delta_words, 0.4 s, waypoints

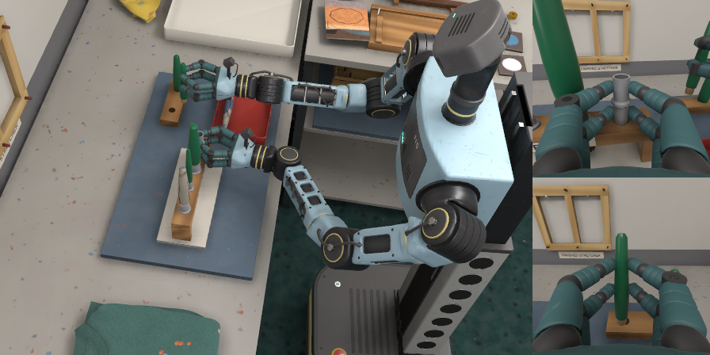R -119 1288 1236, -99 0 11, 11 0 99, 10, tips 19 -12 130, 19 14 131, -19 15 131, -19 -15 131. L -67 1334 1064, -97 -1 24, 24 2 97, 12, tips 18 14 130, 19 -14 131, -19 -14 130, -19 14 131. Base. Camera 1469, 6 81 59, 100 -7 0

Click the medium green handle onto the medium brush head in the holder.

R right 75 up 53 near 61 ccw 18 close 10t500516493i500474486m500472485r500526487 L right 0 close 12t500469482i500547456m500546459r500454461 B500500500
